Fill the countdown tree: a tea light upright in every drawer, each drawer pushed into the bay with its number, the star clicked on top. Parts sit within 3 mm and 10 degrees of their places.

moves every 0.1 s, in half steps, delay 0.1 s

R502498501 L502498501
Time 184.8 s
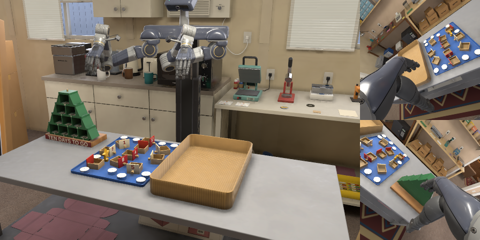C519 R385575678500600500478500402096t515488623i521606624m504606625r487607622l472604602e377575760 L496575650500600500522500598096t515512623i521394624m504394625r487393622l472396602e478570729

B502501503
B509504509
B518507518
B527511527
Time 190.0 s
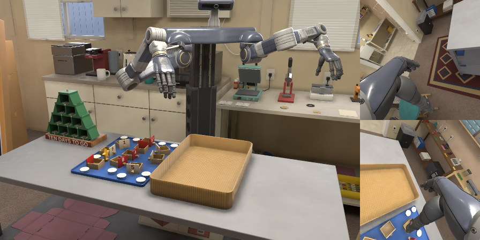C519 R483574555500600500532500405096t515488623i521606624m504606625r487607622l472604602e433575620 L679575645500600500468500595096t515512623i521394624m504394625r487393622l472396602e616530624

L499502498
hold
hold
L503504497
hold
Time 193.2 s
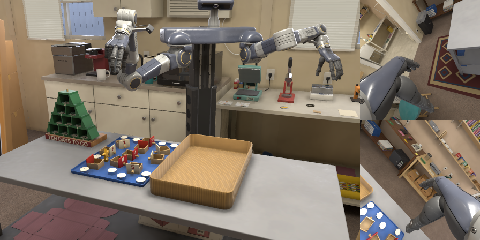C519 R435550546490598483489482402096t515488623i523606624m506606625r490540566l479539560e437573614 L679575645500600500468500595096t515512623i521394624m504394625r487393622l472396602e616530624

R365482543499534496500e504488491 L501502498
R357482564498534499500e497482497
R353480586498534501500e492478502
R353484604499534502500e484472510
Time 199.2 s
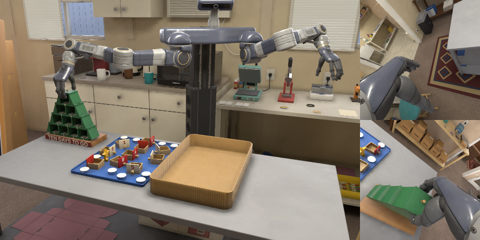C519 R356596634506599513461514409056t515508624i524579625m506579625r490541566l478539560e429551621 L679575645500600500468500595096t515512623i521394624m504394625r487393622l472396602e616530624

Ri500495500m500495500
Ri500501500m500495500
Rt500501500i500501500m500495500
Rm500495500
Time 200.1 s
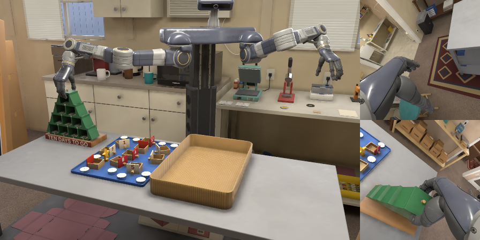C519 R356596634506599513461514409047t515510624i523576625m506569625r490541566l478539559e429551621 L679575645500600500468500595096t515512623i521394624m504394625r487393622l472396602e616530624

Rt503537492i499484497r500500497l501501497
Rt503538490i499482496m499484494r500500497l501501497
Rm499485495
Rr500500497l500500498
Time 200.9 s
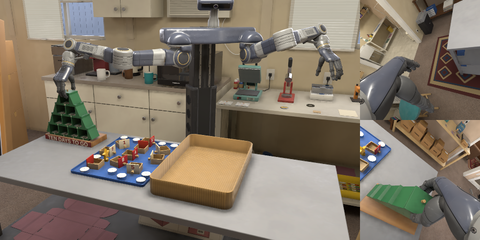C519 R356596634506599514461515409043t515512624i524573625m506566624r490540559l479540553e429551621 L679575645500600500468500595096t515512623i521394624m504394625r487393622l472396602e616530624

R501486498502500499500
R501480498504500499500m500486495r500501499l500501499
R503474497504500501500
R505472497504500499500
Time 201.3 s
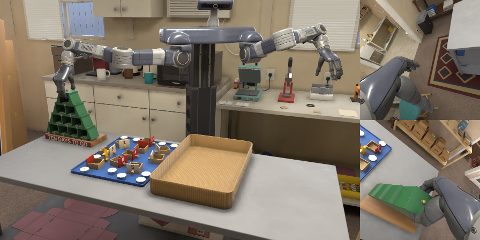C519 R356596634508598516461518410043t515512624i523574625m506566624r490541557l478541552e429550621 L678575645501600500468500595096t515512623i521394624m504394625r487393622l472396602e616530624

R506474498504502499500r499501499
R502468501504510499500
R501474502502520499500
R499484502502530499500
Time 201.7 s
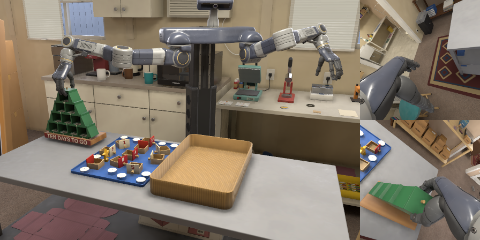C519 R356592634509598519458521411043t514512624i524573625m506567624r490543556l478542551e429549621 L678575645500600500468500595096t515512623i521394624m504394625r487393622l472396602e616530624

R498490501502536499500
R499488502502538501500
R499488504502538501500e508500490 Le501496502
R499488504502536499500e503494495
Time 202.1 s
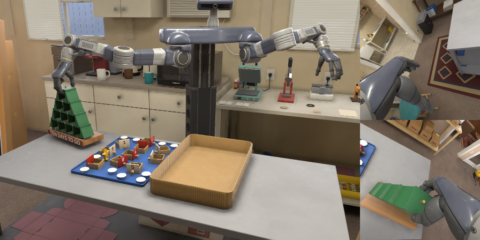C519 R355591634514598516437521425043t514512624i524573625m506567624r490543556l478542551e431549618 L678575645501600500468500595096t515512623i521394624m504394625r487393622l472396602e616530624

R499488504501536498500e505498495 Le500500500
R500488506504538499500e504496493
R500488506504538499500
R502490506501536498500
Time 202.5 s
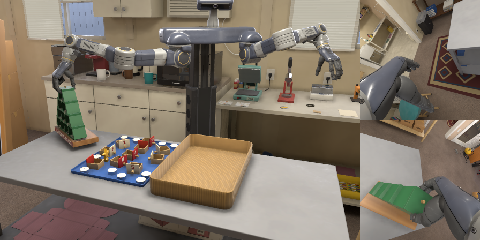C519 R354591636519598512418522447043t514512624i524573625m506567624r490543556l478542551e433550615 L678574645501600500468500595096t515512623i521394624m504394625r487393622l472396602e616530624

R500488506502536499500
R500488508502538499500
R502488508502538499500
R504488507501536498500
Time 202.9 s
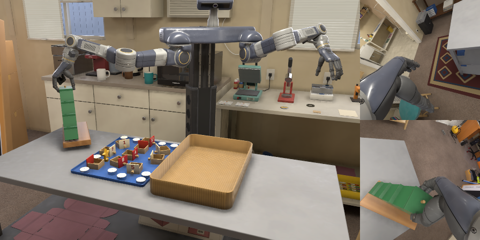C519 R353591637522597507407523472043t514512624i524573625m506567624r490543556l478542551e434552613 L678575645501600500468500595096t515512623i521394624m504394625r487393622l472396602e616530624

R504488507501536498500
R504488507501538498500
R504488507499538498500e499500496
R504488509499538498500
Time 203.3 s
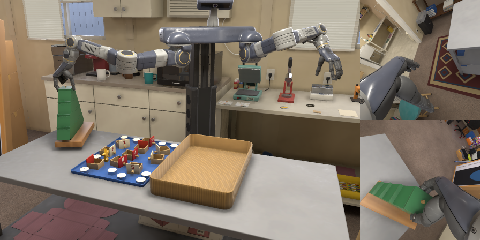C519 R353592639524597500403524500043t514512624i524573625m506567624r490543556l478542551e435554612 L678575645500600500468500595096t515512623i521394624m504394625r487393622l472396602e616530624

R506488509499538498500
R506488509501538498500
R506488509501536498500
R506488509499536498500e497492505
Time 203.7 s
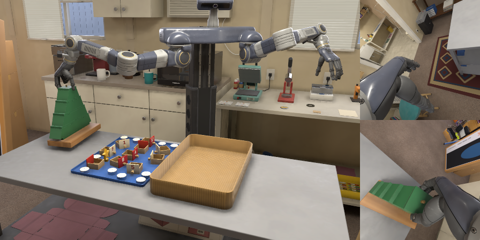C519 R353591640524597493407525529043t514512624i524573625m506567624r490543556l478542551e436555611 L678575645500600500468500595096t515512623i521394624m504394625r487393622l472396602e616530624

R508488508499538498500
R510488506499538498500
R510488506499538498500
R510490508498538499500
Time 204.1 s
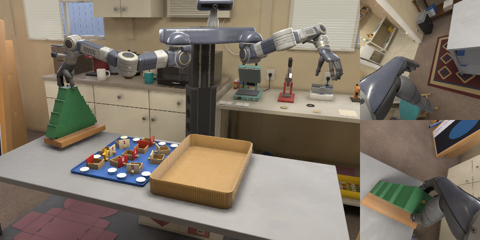C519 R354591642521597486420525554043t514512624i524574625m506567624r490543556l478542551e436556611 L678575645500600500468500595096t515512623i521394624m504394625r487393622l472396602e616530624

R510488508498536499500
R510488508499536498500
R510488508499538498500
R512488505498538499500t504538490i498483496m499484494e494488510
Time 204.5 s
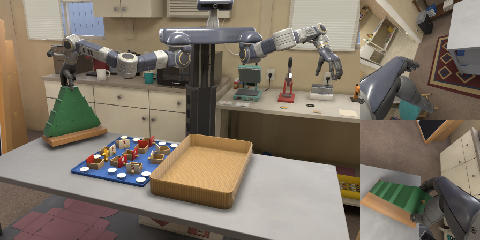C519 R355592643517597480439526574043t514512624i524573625m506567624r490543556l478542551e435557612 L678575645500600500468500595096t515512623i521394624m504394625r487393622l472396602e616530624

R513488503498538499500e495492505 Le502498501
R513488503498538499500e494494508 Le502496501
R514488505498536499500e491488513
R514488505498536499500e491486513
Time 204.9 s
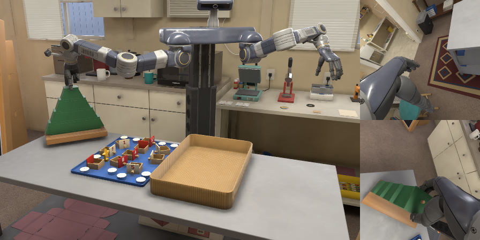C519 R356592644511596476463527589043t515512624i523573625m506566624r490543556l478542551e435557612 L678575645500600500468500595096t515512623i521394624m504394625r487393622l472396602e616530624

R514488505498538499500
R513488503498538499500
R513488501498538501500
R515488500496536501500
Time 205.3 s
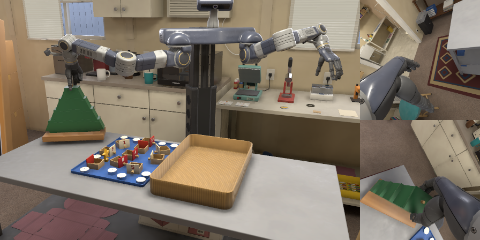C519 R358592644504596473490528596043t515512624i523573624m506566624r490543556l478542551e433556614 L678575645500600500468500595096t515512623i521394624m504394625r487393622l472396602e616530624

R515488500496536501500
R515488500498534501500
R513488501498530501500
R511488501498524501500
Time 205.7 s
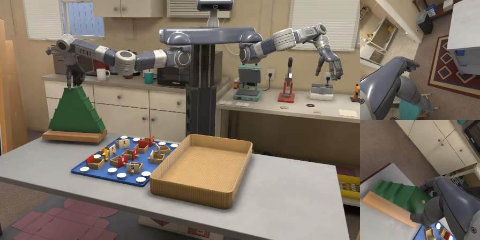C519 R359592644495596472517528594043t515512624i523573624m506566624r490543556l478542551e432555616 L678575645500600500468500595096t515512623i521394624m504394625r487393622l472396602e616530624

R510488499496520499500
R510488499496514501500t501538490i499484497m499485495
R508488500498510501500e496492501
Re499492502
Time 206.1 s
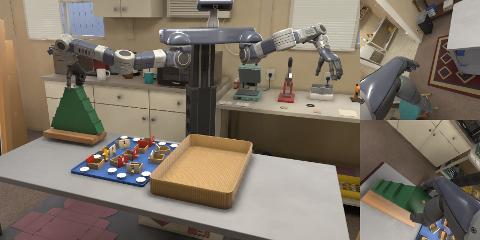C519 R360592644491596472532529590043t516512624i523573624m506566624r490543556l478542551e432554617 L678575645501600500468500595096t515512623i521394624m504394625r487393622l472396602e616530624

hold
R506488500498500501500
hold
R506488500499500502500
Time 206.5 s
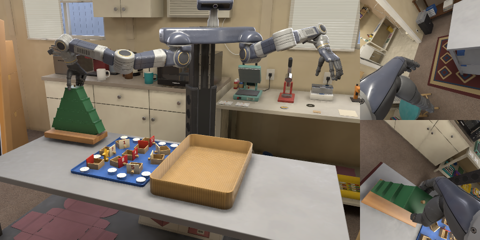C519 R360592644491596473534529590043t514512624i524573625m506567624r490543556l478542551e431554617 L678575645501600500468500595096t515512623i521394624m504394625r487393622l472396602e616530624

hold
hold
hold
hold
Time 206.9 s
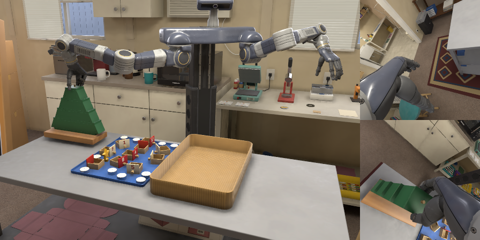C519 R361592644490596473534529590043t514512624i524573625m506567624r490543556l478542551e432554617 L678575645500600500468500595096t515512623i521394624m504394625r487393622l472396602e616530624

R507486502
R509486502
hold
hold
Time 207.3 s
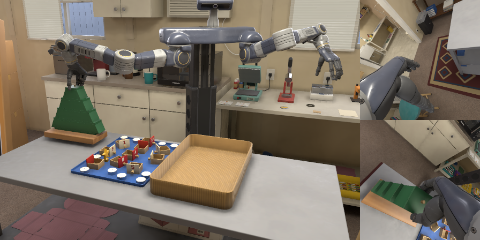C519 R361591644490596473534529590043t514512624i524573625m506567624r490543556l478542551e432554616 L678575645501600500468500595096t515512623i521394624m504394625r487393622l472396602e616530624

hold
R504494501
R504500501
R506502500
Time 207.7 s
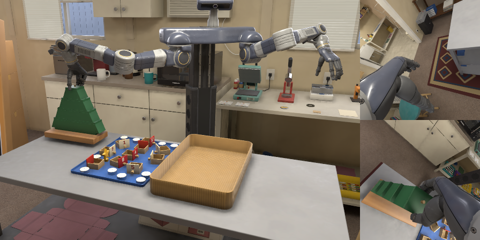C519 R361592644490596473534529590043t514512624i524573625m506567624r490543556l478542551e432554616 L678575645500600500468500595096t515512623i521394624m504394625r487393622l472396602e616530624

R506502500
R506502500
R506502500
hold
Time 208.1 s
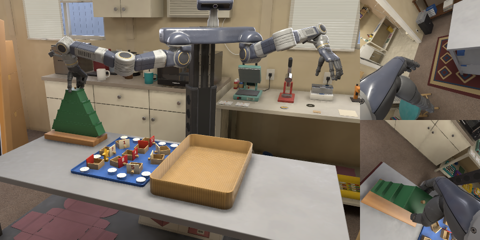C519 R361595644490596473534529590043t514512624i524573625m506567624r490543556l478542551e432556616 L678575645500600500468500595096t515512623i521394624m504394625r487393622l472396602e616530624

hold
hold
R508506498500500500500t501529495i498488498m500489496
Rt500510499i499496500m500496499
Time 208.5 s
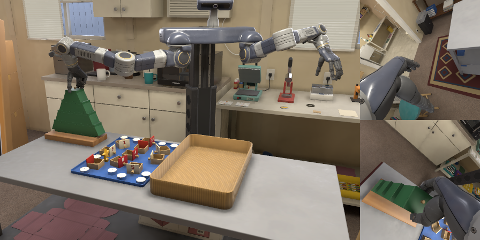C519 R361595645490596473534529589042t515512624i524573625m506566624r490543556l478542551e432556616 L678575645500600500468500595096t515512623i521394624m504394625r487393622l472396602e616530624

Rt500499500i500501500m500502500
Rt499499500i500503500m500503501
Rt499498500i500504500m500504501
Rt499498499i500505500m500505500
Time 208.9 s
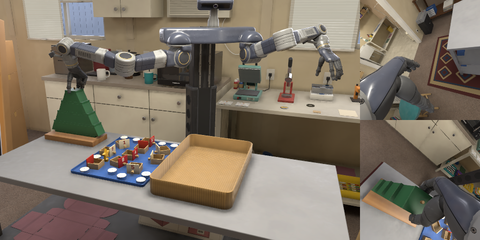C519 R361596644489596473534529589047t516508624i524574625m506567624r490543556l478542551e432557616 L678575645500600500468500595096t515512623i521394624m504394625r487393622l472396602e616530624

Rt499495499i500512500m500517500r500499502l500499501
Rt499488499i500518500m500525500r500498506l501498505
R504502499t499484499i500521501m500529501r500499504l500499504
Rt500485498i500516500m500522500r500499503l500499503
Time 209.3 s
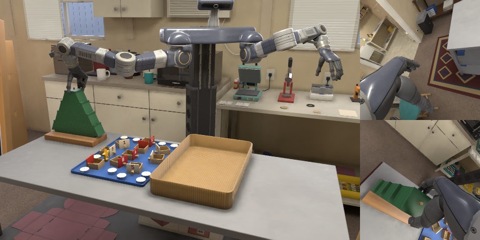C519 R361596645489596473534529589069t515501624i524587625m506583625r490541558l478540553e432557616 L679575645500600500468500595096t515512623i521394624m504394625r487393622l472396602e616530624

Rt500493499i500507500r500500502l500500502
Rt500499500i500504499
Rr500500502l501500502
Rr500500502
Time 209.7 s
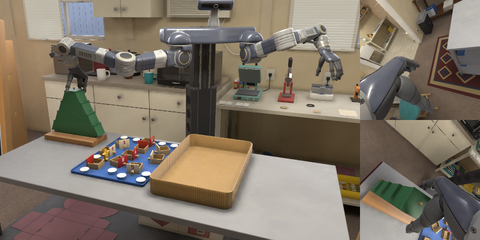C519 R361596645490596473534529589096t515487622i524603625m506605625r490541562l478540557e432557616 L679575645500600500468500595096t515512623i521394624m504394625r487393622l472396602e616530624

Rr500500502l500500502
Rr500500502l500500502
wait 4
R502500499
R502500501502500499500
R505498505504500499500e498492501
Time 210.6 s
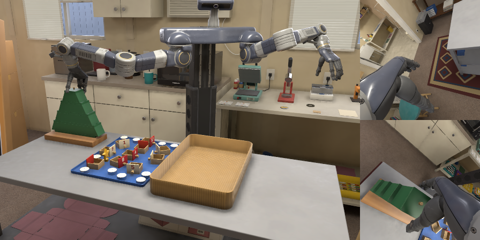C519 R361596645490596473534529589096t515488623i524604625m506605625r490541565l478540559e432557616 L679575645500600500468500595096t515512623i521394624m504394625r487393622l472396602e616530624

R506498507504500499500e498492501
R505498505504500499500r500499501e495502505
R505498505e493502506
R503498505502500499500
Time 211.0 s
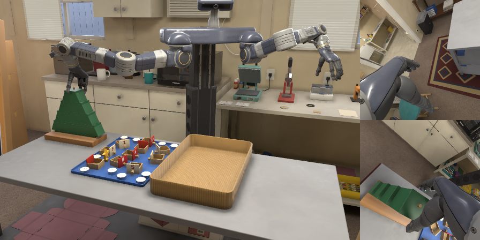C519 R362595646491596475534526590096t515488623i524604625m506605625r490541566l478540559e432557616 L679575645500600500468500595096t515512623i521394624m504394625r487393622l472396602e616530624

R505498505504500499500
R506498507504500499500
R506498507504500499500
R505498505504500499500
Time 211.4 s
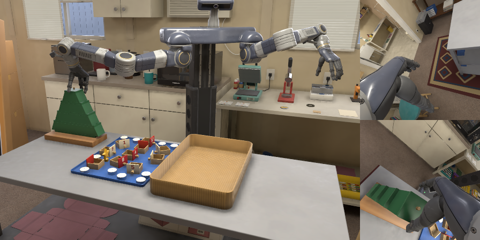C519 R362595648492597477534524591096t515488623i524604625m506605625r490540566l478540559e432557616 L679575645500600500468500595096t515512623i521394624m504394625r487393622l472396602e616530624

Rt500502501
R502496501
R502482501t500504501
R502466499
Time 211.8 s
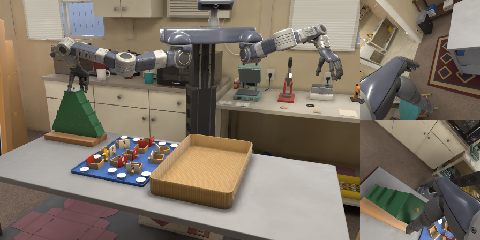C519 R363594649492597479534523591096t515486622i524604625m506605625r490540566l478540559e432557616 L679575645500600500468500595096t515512623i521394624m504394625r487393622l472396602e616530624

R501452498
R503444497t500499500
R504446499
R503456497
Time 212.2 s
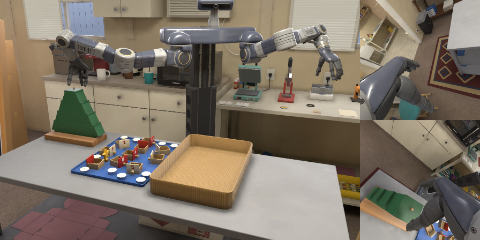C519 R363584649492597479534522591096t515490623i524604625m506605625r490540566l478540559e431552618 L679575645500600500468500595096t515512623i521394624m504394625r487393622l472396602e616530624

R501476498
hold
R502500499
hold
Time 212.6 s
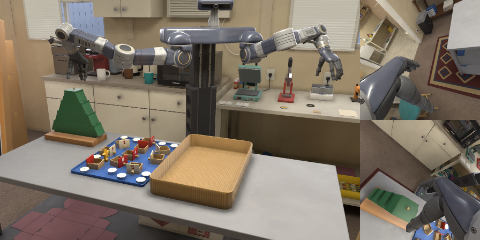C519 R363578649492597479534523591096t515489623i524604625m506605625r490540566l478540559e430548619 L679575645500600500468500595096t515512623i521394624m504394625r487393622l472396602e616530624

hold
hold
R501502498
R499504496
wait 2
